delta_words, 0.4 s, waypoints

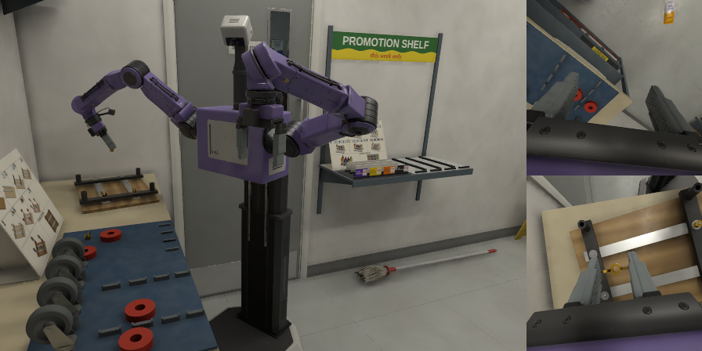R -690 341 1655, 44 88 19, 41 0 -91, 38. L -4 193 838, 0 100 0, 79 0 -61, 94. Base. Camera 550, 0 27 96, 100 -2 0

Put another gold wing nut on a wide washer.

R left 85 down 22 away 3 ccw 21 close 10 L left 1 tipaway 0 B500500500
